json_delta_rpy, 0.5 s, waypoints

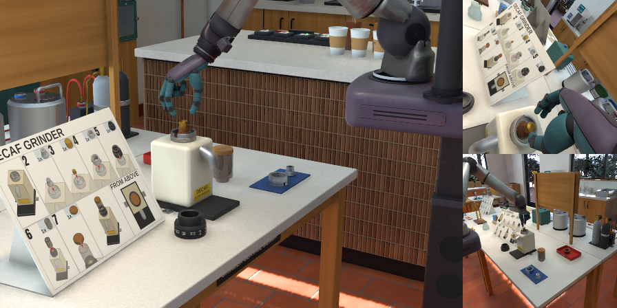R 568 76 247, 0 -1 -100, 80 60 -1, 34, tips 15 23 124, 24 71 125, 7 72 125, -10 40 66, -21 39 60. Base. Camera -216 1616 675, 37 -88 -30, -92 -39 1

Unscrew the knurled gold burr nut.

{"arm": {"position": {"x": 0.1, "y": -2.8, "z": -25.6}, "grip": 0.30, "thumb": {"thumb_x": 0.1, "thumb_y": 4.0, "thumb_z": 0.0}, "index": {"index_x": 0.0, "index_y": -2.0, "index_z": 0.0}, "middle": {"middle_x": 0.0, "middle_y": -2.5, "middle_z": 0.0}, "ring": {"ring_x": 0.0, "ring_y": 0.0, "ring_z": -1.0}, "little": {"little_x": 0.3, "little_y": 0.0, "little_z": 0.0}}, "base": {"forward": -0.1, "left": 0.0, "turn_left": 0.0}}
